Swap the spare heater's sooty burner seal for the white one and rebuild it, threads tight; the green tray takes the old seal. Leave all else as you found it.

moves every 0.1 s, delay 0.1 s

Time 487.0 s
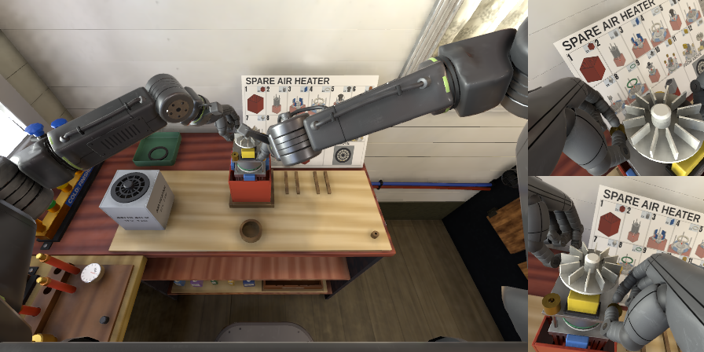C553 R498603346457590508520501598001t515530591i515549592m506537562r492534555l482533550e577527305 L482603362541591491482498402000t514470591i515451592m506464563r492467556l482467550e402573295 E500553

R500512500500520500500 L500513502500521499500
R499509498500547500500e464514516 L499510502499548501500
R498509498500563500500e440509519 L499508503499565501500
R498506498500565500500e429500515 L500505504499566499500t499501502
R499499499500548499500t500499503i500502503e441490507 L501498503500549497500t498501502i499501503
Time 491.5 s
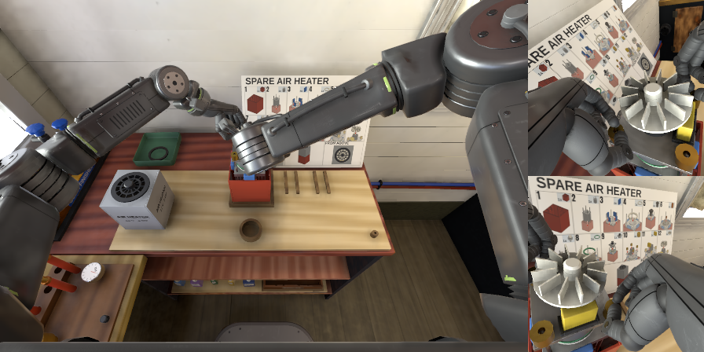C553 R499604347469590531572501570000t514532589i515548591m506537562r492534555l482533550e560529310 L482604363529590468428499431001t515472591i516453590m506464563r492467556l482467550e410573301 E500553

R502494498500441501500e565502487 L501494495501439500500t499496498e472496481
R504496497500434501500t500500499i500500499e567506484 L503495493502432499500t499499499i500500499e483502487
R504497498501447501500e549505486 L504496495503446497500t499501500i500501498e495506494
R503498499502468501500e527502491 L502496499503466497500t500501501
Rt501500500
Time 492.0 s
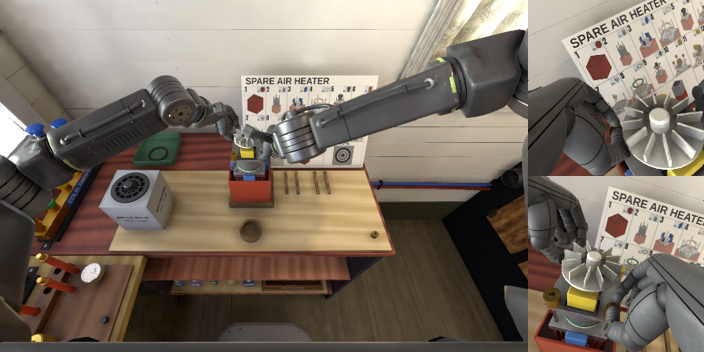C553 R498603346457590505514501599001t514530591i515549592m506537562r492534555l482533550e578528305 L482603362541591494489499401000t514469590i515451593m506464563r492467556l482467550e401572295 E500553

hold
Lt502500500
hold
hold
Lt502500500
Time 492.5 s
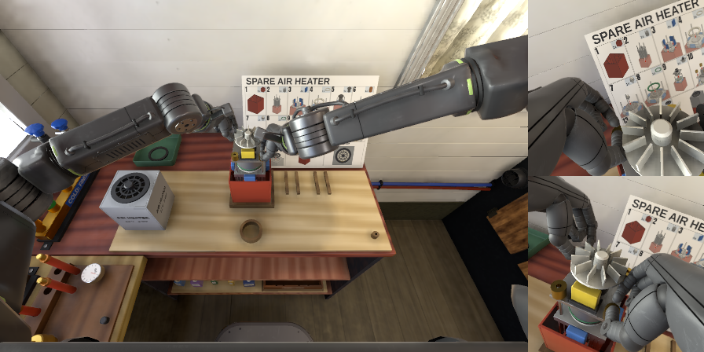C553 R499603345456590501501500600001t515530591i515549592m506537562r492534555l482533550e582528303 L482603362543590502502501400000t513470591i515451592m506464563r492467556l482467550e402572295 E500553

Lt503500500
R500500499 L501500500
R500506499 L501506500499500500500
R500514500500501500500 L502514501499502500500
R500515500499517500500e486516510 L502515501498519500500
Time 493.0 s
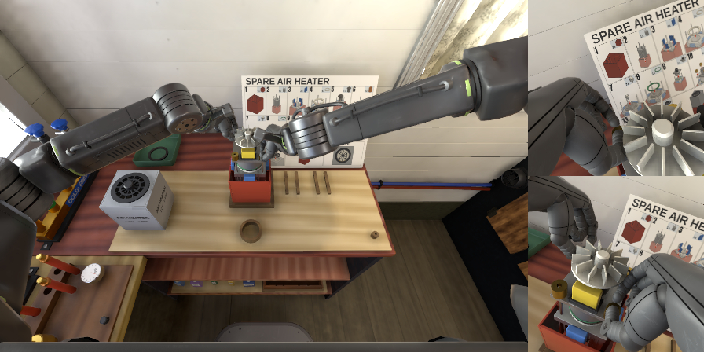C553 R498604346456590501502500600001t515530591i515549592m506537562r492534555l482533550e582528303 L482603362543590501502500400000t515470591i515451592m506464563r492467556l482467550e402573295 E500553

R500510499499538500500e471513514 L502511501499540500500
R500509498499556500500t499500501i500500501e452513518 L501509503499557500500
R499508499500565499500e435508518 L501508504499566499500
R499504499500558499500i499501502e434498512 L502504503500560498500t499501502
R499496499500539499500t499499503e452491505 L502496502501541497500i500499504
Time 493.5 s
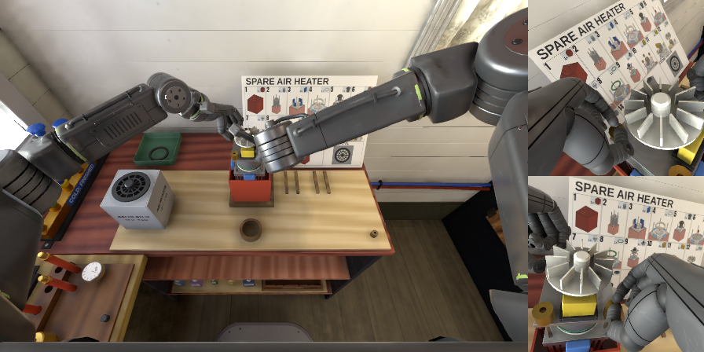C552 R498605348463590524557501582000t515531588i516548590m506537562r492534555l482533550e570532310 L482605364534590474444498417000t518470589i516452589m506464563r492467556l482467550e404571299 E500553

R499492500500510499500t500498504i499502503e484486498 L502491500501511498500t497501502i499498504
R501492500500478500500e519487493 L501491499500477500500t496501502i499497504
R502494499500454500500t500498503e552499490 L500493496500451501500t497500500e470494482
R503495496500440501500t501500500i500500499e569511487 L501495493500437501500t499500499i500500499e475504481
R503498497501437501500t500501499 L502497493501436499500
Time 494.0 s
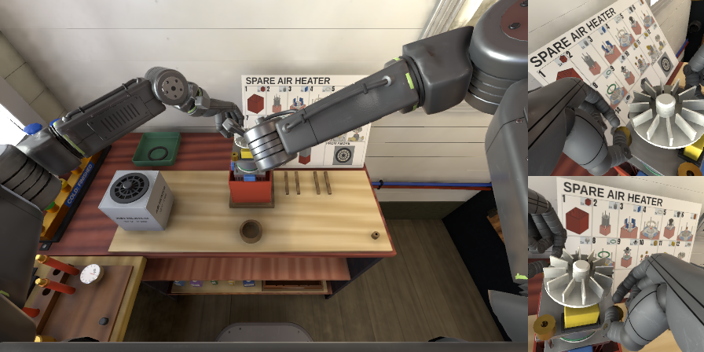C553 R498603346462590521550501586001t514529592i515549593m506537562r492534555l482533550e566527307 L482603363536590477452497412001t514470591i515450594m506464563r492467556l482467550e406569298 E500553

R502506499501453501500 L503504497502452498500
R502513500501476501500 L501512501502475498500
R500514500501509500500t500500499 L500514501501510499500
R499510499500538500500e471513514 L499510501500539500500t501500500
R499509498500557500500e446505518 L499509503499558500500t500500501
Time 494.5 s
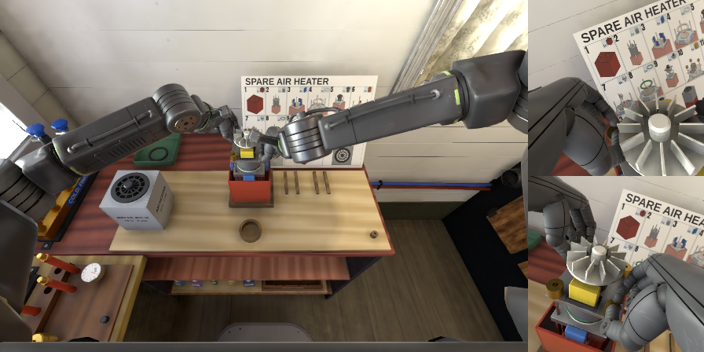C553 R498605347457590506513500599000t515530589i515549590m506537562r492534555l482533550e581533306 L483605363543590495489500401000t515470589i515451591m506464563r492467556l482467550e402573296 E500553

R498508499500565500500t499499502e427494516 L500508504499567499500
R499503499500555500500i499501503e432487509 L500502503500556497500t499500502
R499495500500535499500t500498504 L501494502500537497500i499500503
R499492501500504499500e490485497 L500491501500504498500t497500502
R500492501500473500500t500497504i499503503e525487492 L500492500500471500500i499499503
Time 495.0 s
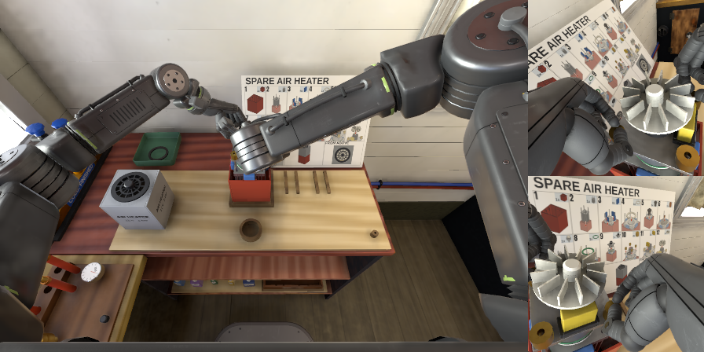C553 R499604347470590531573501568000t514531589i515548591m506537562r492534555l482533550e560530310 L482604363529590467427499432000t516470590i515452591m506464563r492467556l482467550e410572301 E500553

R501494498500450500500e557502490 L500494496500448500500e469495481
R503495496500438501500t501500500i500500499e570512486 L502495492501436500500i500500499e477505482
R503499497501439501500t500501499e561515486 L503498493502438499500t500500499
R503507500501457501500 L503505498502455498500
R502514500501483501500t500501499 L501512502502482498500
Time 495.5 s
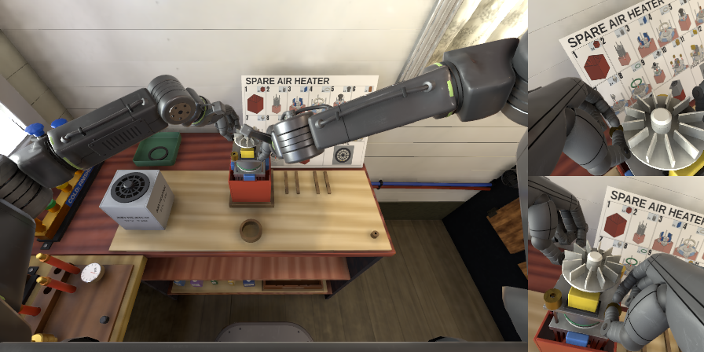C553 R498603346457590505515501599001t514529592i515549592m506537562r492534555l482533550e577530306 L482603362542591493487498401000t514470591i515451592m506464563r492467556l482467550e402571296 E500553

R500513499501516500500 L500513502500517499500
R499510498500543500500e467512515 L499510501499544500500t501500501
R498509499500560500500e441505519 L499509503499562500500
R498508499500566500500e424491515 L500507504500567499500
R498501500500551500500e436486508 L501500503500553497500t498501502i499500503
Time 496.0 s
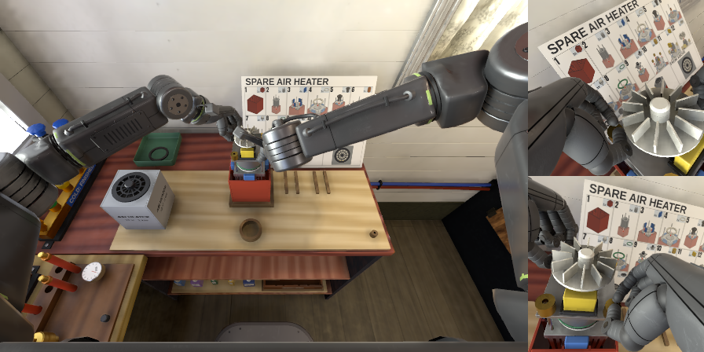C552 R498605347461590520547501588000t515531588i516548590m506537562r492534555l482533550e574534309 L482605364537590478454497411000t517469589i516451589m506464563r492467556l482467550e403572298 E500553

R499493500500529499500t499498504i499502503 L501492502501530497500
R500492501500495499500t500497504e501485495 L501491501500494498500t495501502i499498504
R501493501500465500500t500496504e535491491 L501492499500463500500
R502495498500444501500e564506488 L501494494500442500500t499501500e471500480
R503496497501434501500t500499500i500499499e571512485 L502495492501433500500i500500499e481508484
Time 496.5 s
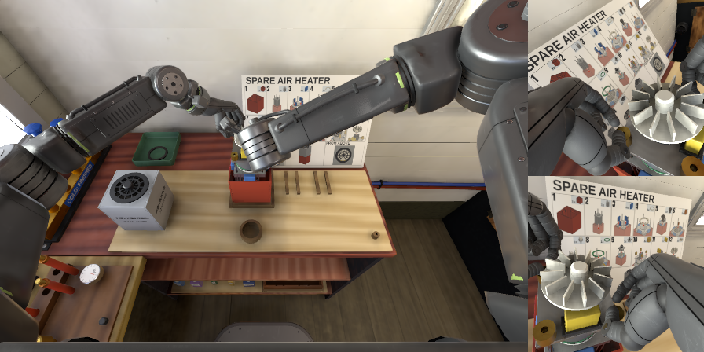C553 R498603346464590524557501582001t514529592i515550593m506537562r492534555l482533550e563527307 L482603363534590474444497417000t513470591i515450593m506464563r492467556l482467550e407570298 E500553

R503502497501444501500t500501498e555515487 L503500494502443498500t501500499
R503510500502464501500 L502509500502463498500
R501514500501496501500 L501514502501496498500
R500511499500528500500e482514511 L499512502500528499500t501500500
R499510498499552500500e454510518 L499510502499552500500
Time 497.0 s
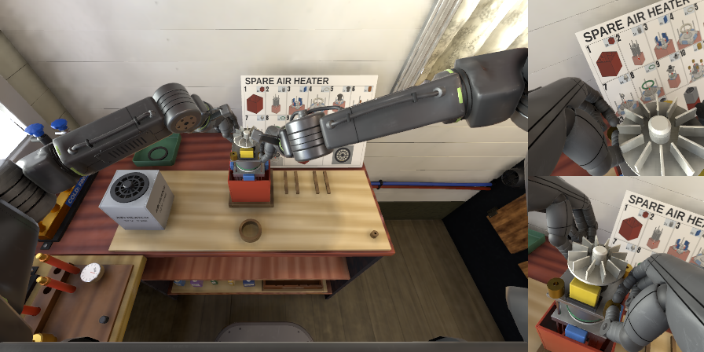C553 R498605346456590504509500600000t515530589i515548591m506537562r492534555l482533550e581532305 L482605363544590497493500400000t515470590i515451591m506464563r492467556l482467550e402574295 E500553

R498509499499565500500e432498518 L500509503499566500500
R498505499500562500500t500500503i499501502e426488512 L501504504500563498500
R498497499501543499500i499502503e444485505 L501497502501545497500t497501502
R499492500501515499500t501498504i499503503 L501491501501516497500t496500502i500499504
R500492501500482499500t501497504i499503503e515487494 L500491500500481499500t495501502i499498504
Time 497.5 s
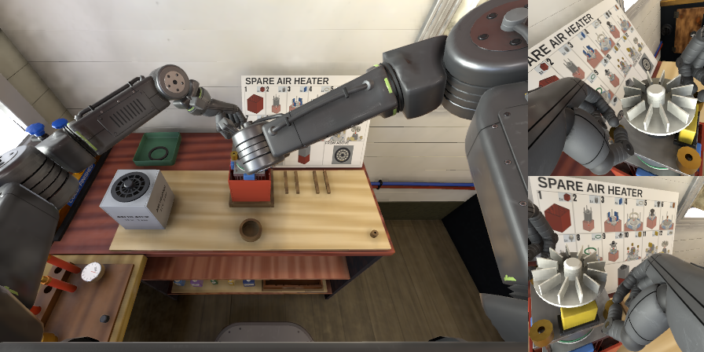C553 R498604347469590531572501570000t514532589i515548591m506537562r492534555l482533550e561530310 L482605363530590468428499431000t517469590i516452590m506464563r492467556l482467550e410572301 E500553

R502494500500456500500t501497503e548498491 L500493497500454500500e471493483
R503495497500440500500t500499500i500500499e568510487 L502495493500438501500t499500500i499500500e474503481
R503498497501436501500t500500499i500499499e567513485 L503497493501434499500t501500499i500501498e487510488
R503505499501452501500t500501498 L503503496502450498500
R502513500501475501500 L502511501502474498500i500500499
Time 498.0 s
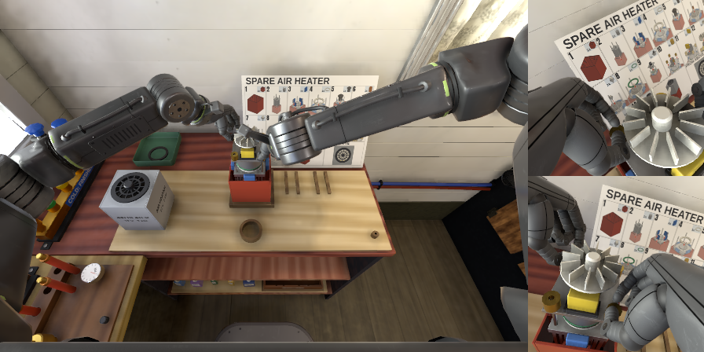C553 R498603346458590507518501598001t515529591i515550592m506537562r492534555l482533550e576530306 L482603362542591491484497401000t514470591i515451592m506464563r492467556l482467550e402572296 E500553

R501513500500509501500 L500513502501510499500
R499510498500538500500e472515514 L499510501500539500500
R499509498500558500500t499500501e445505518 L499509503499559500500
R498508498500567500500e424495517 L500508504499568499500t499501502
R499502499500555500500t499499503e432486509 L501501503500557497500t498501502i500500503
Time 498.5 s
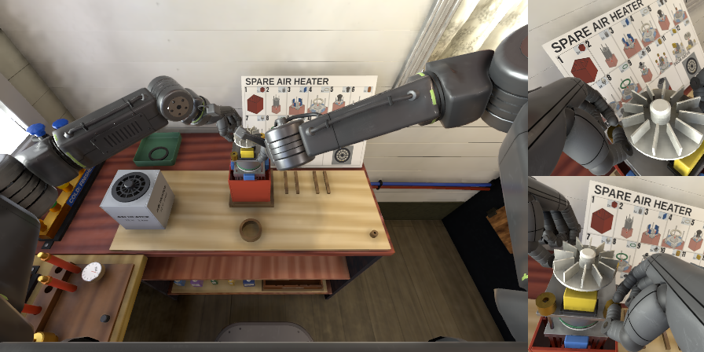C552 R498605347460590519544501590000t515531588i516548590m506537562r492534555l482533550e575534309 L482605364537591480457498410000t517469589i516451589m506464563r492467556l482467550e403572298 E500553

R498494499500534499500 L501493502t496501503i499499504
R499492501500502499500t500497504i499502503 L501491500501501498500t495502503i499498505
R500493501500471500500e528489492 L501492498501469500500t495502502
R502494499500448501500e559504489 L501494495500446500500e470498480
R503496497501436501500t501500500i500500499e570511485 L502496493500434500500t498501500i500500499e480506483
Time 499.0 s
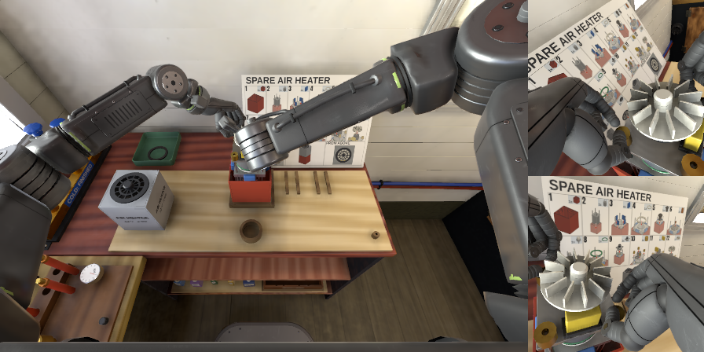C553 R498603346465590525560501580001t514530592i515550593m506537562r492534555l482533550e563528308 L482603363534590473441498419000t514470592i515451594m506464563r492467556l482467550e408571298 E500553

R503497497501441501500t500501499 L503495494501439498500t500500499
R503498499502460501500 L502495499502458498500t501500499i500500498
R502498500 L501497501502478498500t502499499i500500499
R500499500501492501500
hold
